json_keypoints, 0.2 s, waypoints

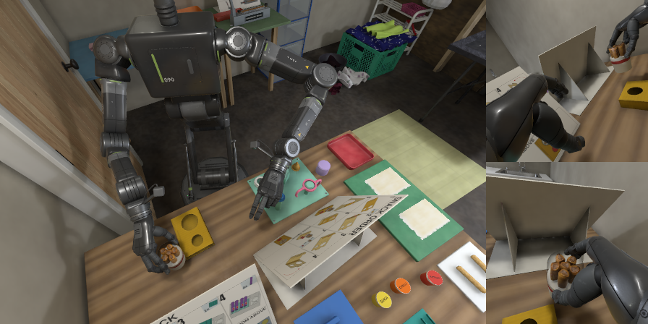R 639 -29 145, 25 48 -84, 97 -17 20, 65, tips 15 10 125, 24 96 127, 6 85 126, -11 43 56, -22 41 51. L 512 244 151, 41 -39 -83, -82 26 -52, 82, tips 15 3 123, 21 -95 126, 4 -94 125, -10 -38 59, -21 -37 54. Base. Camera 811 208 830, -58 0 -81, 6 100 -4
{"right": {"points": [608.0, -86.2, 246.1, 597.4, -21.9, 136.8, 679.6, -36.1, 153.5], "thumb": [15.5, 10.5, 124.6], "index": [23.6, 96.3, 127.2], "middle": [6.4, 84.8, 125.8], "ring": [-10.5, 42.8, 56.2], "little": [-22.0, 41.4, 50.7]}, "left": {"points": [463.3, 290.2, 250.1, 470.3, 257.1, 124.1, 553.5, 230.7, 177.1], "thumb": [15.4, 2.6, 123.0], "index": [20.7, -94.7, 125.6], "middle": [4.5, -94.2, 125.2], "ring": [-9.6, -37.9, 58.5], "little": [-21.2, -37.5, 54.0]}, "base": [0.0, 0.0, 0.000]}

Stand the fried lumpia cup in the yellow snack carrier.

{"right": {"points": [558.7, -78.9, 245.2, 551.9, -16.3, 137.3, 620.2, -24.9, 150.8], "thumb": [15.9, 24.0, 123.3], "index": [23.4, 93.9, 127.8], "middle": [6.4, 75.2, 124.3], "ring": [-10.7, 43.0, 56.1], "little": [-21.7, 41.4, 50.7]}, "left": {"points": [463.6, 290.2, 250.0, 470.7, 257.2, 124.1, 553.7, 230.9, 176.9], "thumb": [14.8, 2.8, 123.0], "ring": [-9.8, -37.6, 58.0], "little": [-20.7, -37.4, 54.0]}}
